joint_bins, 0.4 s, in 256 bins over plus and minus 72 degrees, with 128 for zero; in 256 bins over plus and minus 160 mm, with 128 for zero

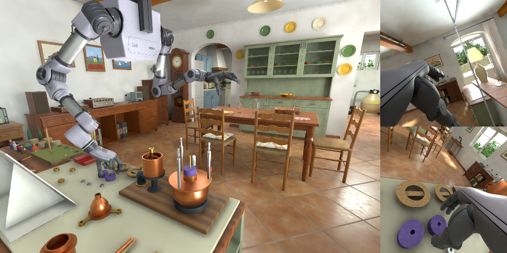R joints -48 21 102 65 -32 -76, 93 -295 51, 0 1 -100, 71 71 1, 58, tips 15 10 124, 24 83 126, 5 83 125, -11 40 66, -27 38 59. L joints -20 6 135 11 -35 12, 456 249 426, 66 -26 -71, -75 -13 -65, 96, tips 15 12 123, 26 -105 124, 5 -106 125, -16 -106 122, -40 -102 103. Torso joints 706. Base. Camera 836 -771 467, -51 83 -25, 85 52 -1

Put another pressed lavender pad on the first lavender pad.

132 126 121 132 128 121 154 128 128 128 128 128 128 128 128 128 128 128 128 128 128 128 128 128 128 128 128 128 255 128 128 128 128 128 128 128 128 128 128 128 128 128 128 128 128 128 128 128
